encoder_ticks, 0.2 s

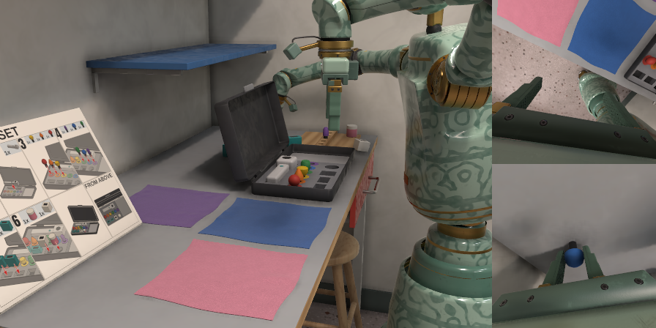R joints 100 65 -108 49 -93 57 -14, 597 -648 32, 39 -13 -91, 31 95 -1, 32. L joints 18 129 4 121 156 -93 54, 383 376 267, 0 0 -100, 0 -100 0, 110. Torso joints 222. Base. Camera 438 1433 469, 11 -96 -27, -99 -11 -1
3181,2785,822,2609,990,2699,1885,32,2248,3516,2093,3423,3821,992,2666,110,222,0,0,2048

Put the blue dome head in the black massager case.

3181,2784,822,2607,990,2700,1883,29,2249,3516,2093,3423,3821,992,2666,110,222,0,0,2048
